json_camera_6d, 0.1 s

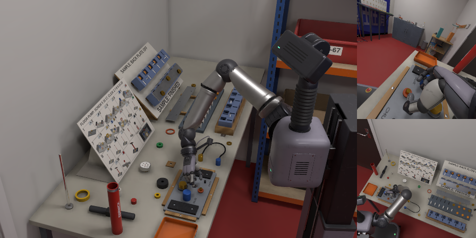R 80 252 1624, 42 86 28, -39 45 -80, 22, tips 14 15 91, 14 63 91, 5 36 62, -8 33 55. Base. Camera 1126, 0 -85 -53
{"arm": {"position": [0.080, 0.252, 1.624], "rotation": [0.816, -0.230, -0.531, -0.395, 0.449, -0.801], "gripper": 0.022, "thumb": [0.014, 0.015, 0.091], "index": [0.014, 0.063, 0.091], "middle": [0.005, 0.036, 0.062], "ring": [-0.008, 0.033, 0.055]}, "base": [0.000, 0.000, 0.000]}

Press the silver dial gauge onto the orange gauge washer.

{"arm": {"position": [0.050, 0.220, 1.627], "rotation": [0.848, -0.159, -0.506, -0.392, 0.455, -0.799], "gripper": 0.022, "thumb": [0.014, 0.015, 0.091], "index": [0.014, 0.063, 0.091], "middle": [0.005, 0.036, 0.062], "ring": [-0.008, 0.033, 0.055]}, "base": [0.000, 0.000, 0.000]}
